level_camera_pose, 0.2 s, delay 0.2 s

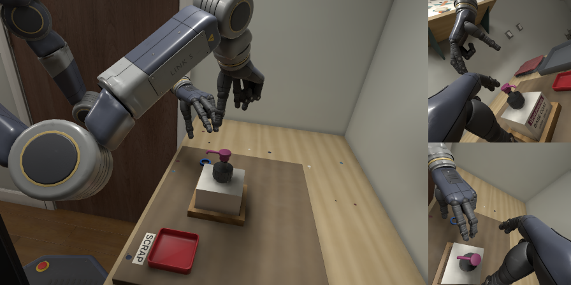R 56 233 549, 0 100 0, 47 0 88, 96, tips 15 -12 123, 24 105 124, 6 106 125, -10 40 66, -21 39 60. L -9 333 639, 33 82 -47, -48 57 67, 96, tips 15 12 123, 23 -106 124, 6 -106 125, -10 -40 66, -21 -39 60. Base. Camera 514, 4 49 87, 100 -8 0
R514558387500600500547500588096t500500500i500500500m500500500r500500500l500500500 L498583410533582453452557567096t500500500i500500500m500500500r500500500l500500500 B500500500

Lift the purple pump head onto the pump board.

R514559387m499500500l500499500 L498584410i499500500l499500500
